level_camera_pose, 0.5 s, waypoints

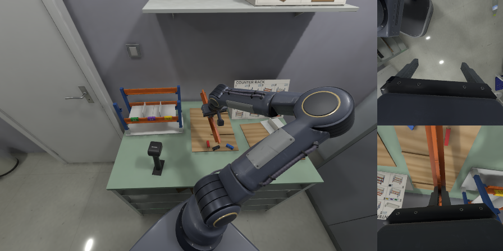R 117 550 563, -2 90 44, -97 10 -24, 6. L -396 490 -307, 0 100 0, -43 0 -91, 110. Base. Head -45 48. Camera 743, 0 75 67, 100 0 0
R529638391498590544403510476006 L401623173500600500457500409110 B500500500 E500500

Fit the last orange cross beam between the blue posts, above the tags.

R501616369499584555431539439000 E501500
